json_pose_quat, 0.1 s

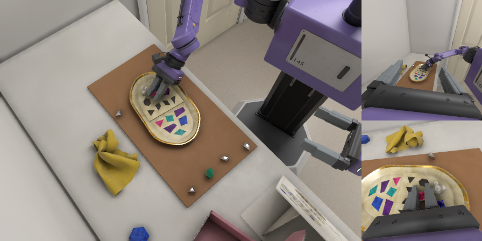R 435 -404 39, 74 -8 -67, -10 -99 0, 19. L 410 56 336, 7 -99 -7, -98 -6 -18, 94. Camera 799 -31 928, -35 -25 -91, -60 80 1
{"right": {"position": [0.435, -0.404, 0.039], "rotation": [0.023, 0.913, -0.047, 0.404], "gripper": 0.019}, "left": {"position": [0.410, 0.056, 0.336], "rotation": [0.417, 0.488, -0.545, 0.539], "gripper": 0.094}}

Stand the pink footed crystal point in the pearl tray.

{"right": {"position": [0.435, -0.404, 0.038], "rotation": [0.023, 0.914, -0.047, 0.404], "gripper": 0.032}, "left": {"position": [0.410, 0.057, 0.336]}}
